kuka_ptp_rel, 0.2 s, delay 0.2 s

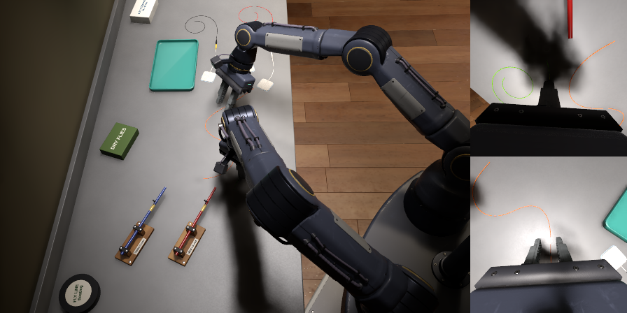R joints -5 64 -7 41 15 67 102, 698 -103 23, 14 45 -88, 96 -29 0, 30. L joints -9 48 17 82 -35 64 -53, 523 60 12, 0 0 -100, 100 -7 0, 0. Torso joints 447. Camera 165 536 1011, 34 -43 -84, -82 -57 -5

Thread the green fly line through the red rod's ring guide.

R: PTP_REL {A1 -2.09, A2 -8.47, A3 1.26, A4 13.26, A5 -0.52, A6 -7.11, A7 -5.45}
L: PTP_REL {A1 0.01, A2 -1.39, A3 0.38, A4 -0.38, A5 0.61, A6 1.60, A7 -0.69}
L: GRIP(0.5)
